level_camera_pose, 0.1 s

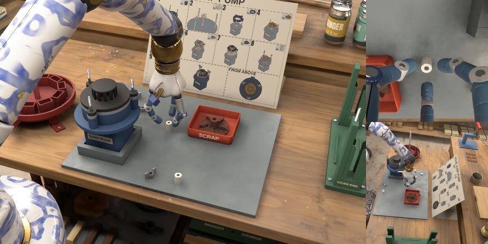R -33 677 879, 0 100 1, -66 0 76, 34, tips 0 -25 146, 21 12 146, -21 12 146. Base. Camera 1530, 0 62 79, 100 -1 0
R492669470500600501434500576034t500500500i500500500m500500500 B500500500

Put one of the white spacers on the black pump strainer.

R492670470500600501434500576034
